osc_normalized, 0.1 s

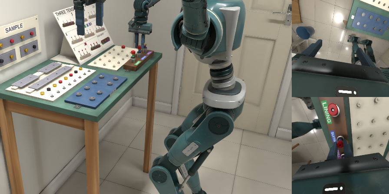R 394 -179 946, 0 0 -100, 100 2 0, 19. L 333 464 1205, 0 0 -100, 0 -100 0, 110. Base. Camera -126 1332 1466, 26 -85 -45, -95 -32 5

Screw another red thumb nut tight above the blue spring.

[0.000, 0.000, 0.000, 0.000, 0.001, 0.017, 0.76, 0.000, 0.000, 0.000, 0.000, 0.000, 0.000, -1.00, 0.000, 0.000, 0.000]
